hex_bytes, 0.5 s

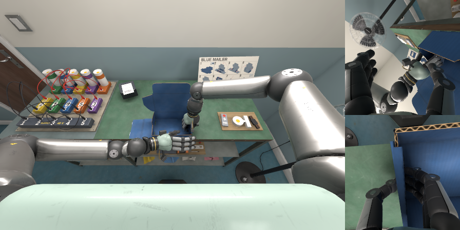R 111 660 373, 0 100 1, -100 0 -1, 5, tips 0 -11 143, 23 12 146, 0 12 145, -23 12 145. L 60 536 246, 89 30 34, -45 57 68, 120, tips 0 69 145, 23 -68 146, 0 -68 147, -23 -68 146. Base. Head 0 54. Camera 680, 0 81 58, 100 0 0

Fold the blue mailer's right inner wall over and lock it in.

7FF7FA802800800800FFF8008008008008008008008008008008008008457B0B4B87B76DA580BD800800800800800800800800800800800800800800800800800
